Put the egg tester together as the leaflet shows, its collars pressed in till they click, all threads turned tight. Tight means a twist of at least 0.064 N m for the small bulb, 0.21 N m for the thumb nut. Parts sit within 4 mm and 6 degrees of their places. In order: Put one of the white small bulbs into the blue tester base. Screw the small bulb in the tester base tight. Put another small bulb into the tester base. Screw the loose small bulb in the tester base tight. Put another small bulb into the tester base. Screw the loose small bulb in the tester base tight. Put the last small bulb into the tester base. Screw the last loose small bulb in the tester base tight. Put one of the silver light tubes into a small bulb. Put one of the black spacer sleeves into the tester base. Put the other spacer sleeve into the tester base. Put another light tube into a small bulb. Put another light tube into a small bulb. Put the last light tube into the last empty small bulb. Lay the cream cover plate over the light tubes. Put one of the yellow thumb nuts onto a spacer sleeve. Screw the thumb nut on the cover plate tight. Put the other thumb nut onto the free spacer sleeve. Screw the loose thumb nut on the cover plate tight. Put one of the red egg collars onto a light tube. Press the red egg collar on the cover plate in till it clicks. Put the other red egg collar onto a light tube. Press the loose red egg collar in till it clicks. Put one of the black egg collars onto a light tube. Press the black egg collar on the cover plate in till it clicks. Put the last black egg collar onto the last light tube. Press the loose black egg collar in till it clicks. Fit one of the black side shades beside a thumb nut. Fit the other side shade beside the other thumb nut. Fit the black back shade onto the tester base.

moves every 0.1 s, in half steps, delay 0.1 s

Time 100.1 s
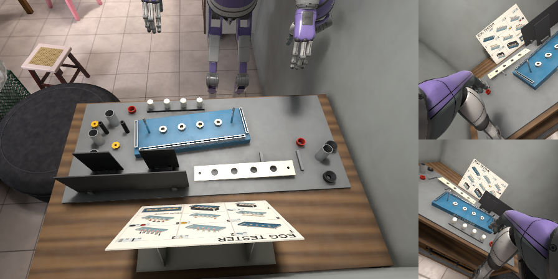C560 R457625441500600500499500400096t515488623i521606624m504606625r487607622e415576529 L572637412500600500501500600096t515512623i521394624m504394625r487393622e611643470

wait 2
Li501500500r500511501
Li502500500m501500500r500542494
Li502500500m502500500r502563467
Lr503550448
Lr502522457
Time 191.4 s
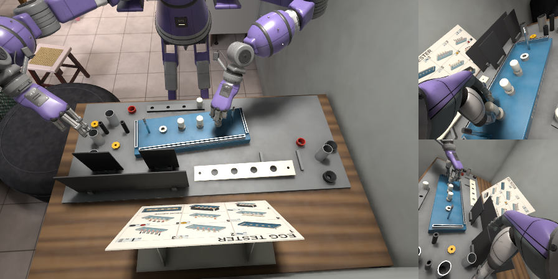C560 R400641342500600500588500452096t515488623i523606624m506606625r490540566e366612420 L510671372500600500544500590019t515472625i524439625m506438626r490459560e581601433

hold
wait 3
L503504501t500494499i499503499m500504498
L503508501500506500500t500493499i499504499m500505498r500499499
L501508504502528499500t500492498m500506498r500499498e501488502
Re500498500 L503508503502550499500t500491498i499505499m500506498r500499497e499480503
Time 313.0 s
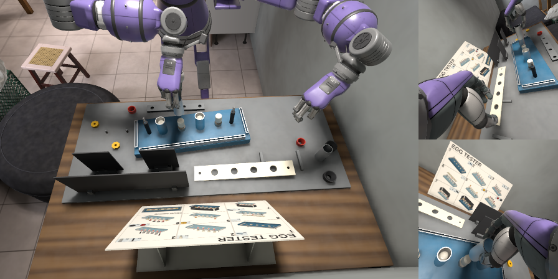C560 R475646366499600500480499402029t515524625i524567625m506568626r490542559e405591400 L573640352500600500582500557034t515478625i523428626m506429625r490460566e582605434

R500544500
R500526500e499508498
hold
hold
hold
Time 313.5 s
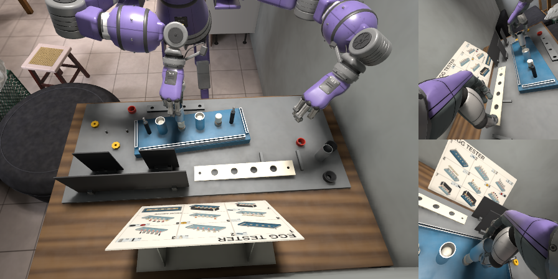C560 R475654366500600500480500402028t515524625i524567625m506567625r490542559e406596399 L573640352500600500582500557034t515478625i523428626m506429625r490460566e582604434

R499506498504500499500
R499512498506500498500
R499520498
R500524500
R500532500
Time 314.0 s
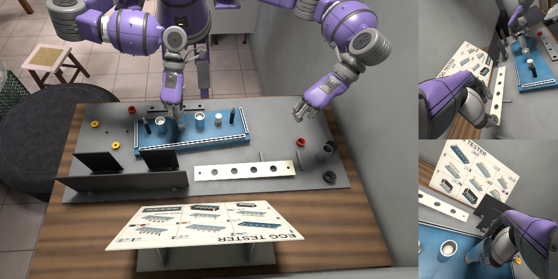C560 R475657366501600502480502402028t515524625i524567625m506567625r490542559e405598399 L573641352500600500582500557034t515478625i523428626m506429625r490460566e582604434

R500538500
R500538500
R500534500
R500530500e506510498
R500524500
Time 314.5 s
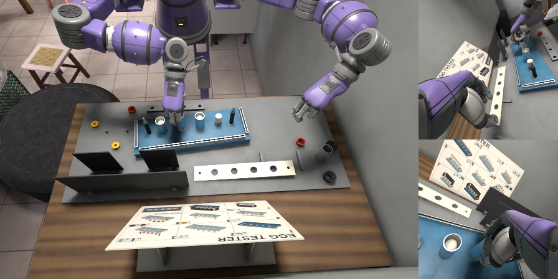C560 R475666366500600502480502402028t515524625i524567625m506567625r490542559e406603398 L573641352500600500582500557034t515478625i523428626m506429625r490460566e582604434

R500518500
R500516500
R500512500
R500506500
R500502500
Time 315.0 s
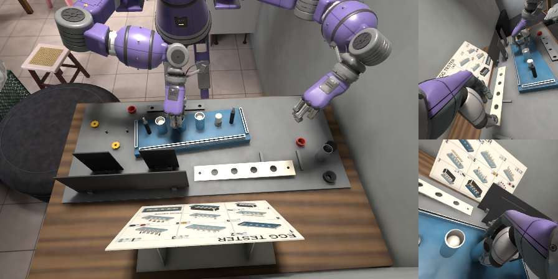C560 R475671366501600502480502402028t515524625i524567625m506567625r490542559e406606398 L573641352500600500582500557034t515478625i523428626m506429625r490460566e582605434

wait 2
Rt500503499i500499500m500498499
Rt499500500i500501500m500500501
Rt500499500m500501500
Rt500499500i500502500m500502500
Rt500498500i500503500m500502499
Rt500497500i500503500m500503500
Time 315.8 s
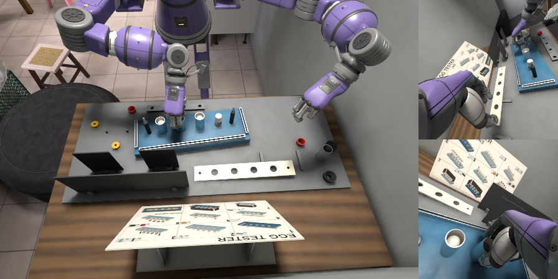C560 R475671366501600502480502402031t515522625i524568625m506568626r490542559e406606398 L573641352500600500582500557034t515478625i523428626m506429625r490460566e582605434

Rt500495500i500506500m500507500r500499503
Rr500499505
Rt500498500i500504500r500499505
Rr500499504
hold
